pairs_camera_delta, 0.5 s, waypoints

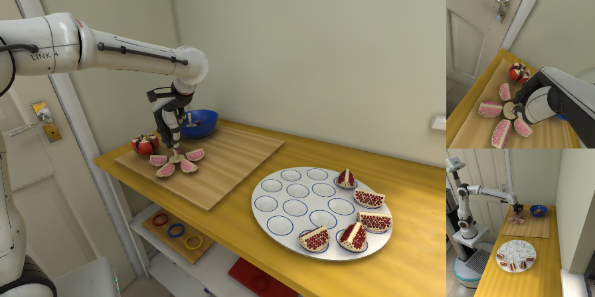R -170 -19 793, 8 88 48, -67 -30 67, 3, tips 22 53 177, 33 75 177, 9 80 178, -14 58 86, -30 57 78. Base. Camera 452, -9 -87 -48

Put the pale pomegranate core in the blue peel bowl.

position x=+3 y=-85 z=-15 rotation rx=+1.1 ry=+4.7 rz=+2.7 grip=-3 thumb thumb_x=+0 thumb_y=+6 thumb_z=-2 index index_x=+0 index_y=-2 index_z=-1 middle middle_x=-1 middle_y=-6 middle_z=-2 ring ring_x=+0 ring_y=+1 ring_z=-5 little little_x=-1 little_y=+2 little_z=-5 | base forward=+0 left=+0 turn_left=+0.0
